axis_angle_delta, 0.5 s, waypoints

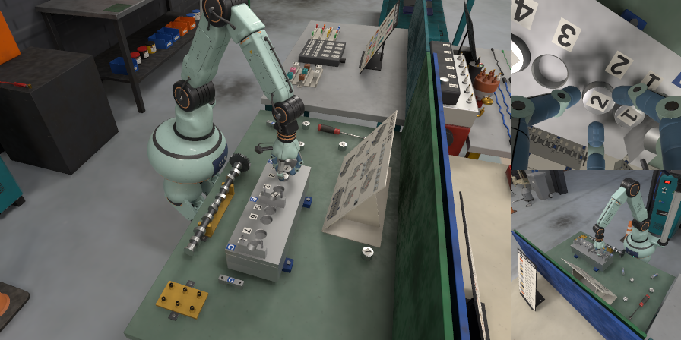R 366 -149 142, -2 -1 -100, 0 100 -1, 38, tips 0 -26 147, 23 14 146, -25 15 146. Base. Camera 584 -1019 945, -26 70 -66, 94 33 -2

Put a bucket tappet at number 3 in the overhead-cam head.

position: 4.9 2.7 7.4; rotation: -0.36 -0.81 0.46 1.4; gripper: 4.9; thumb: 0.0 -0.7 0.0; index: 0.5 0.3 0.0; middle: -0.3 0.2 0.0
base: 0.0 0.0 0.0
